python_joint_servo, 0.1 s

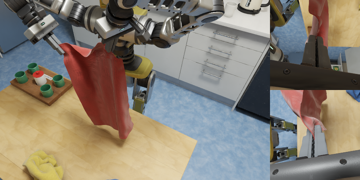R joints 146 49 -120 112 -27 61 -43, 354 -79 1231, -1 63 -77, 100 2 0, 2. L joints 151 35 -120 83 -23 98 -69, 366 138 1316, -15 -36 -92, 91 -41 1, 2. Torso joints 448. Base. Camera 832 422 1691, -64 -27 -72, -40 92 1
right.servo_j([2.554, 0.847, -2.101, 1.952, -0.468, 1.071, -0.754])
right.gripper.move(0.002)
left.servo_j([2.629, 0.619, -2.099, 1.453, -0.399, 1.708, -1.201])
left.gripper.move(0.002)
torso.move(0.448)
base.move(0.000, 0.000, 0.000)

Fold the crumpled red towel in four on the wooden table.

right.servo_j([2.591, 0.808, -2.060, 1.876, -0.489, 1.209, -0.697])
right.gripper.move(0.000)
left.servo_j([2.626, 0.693, -2.057, 1.528, -0.411, 1.628, -1.045])
left.gripper.move(0.000)
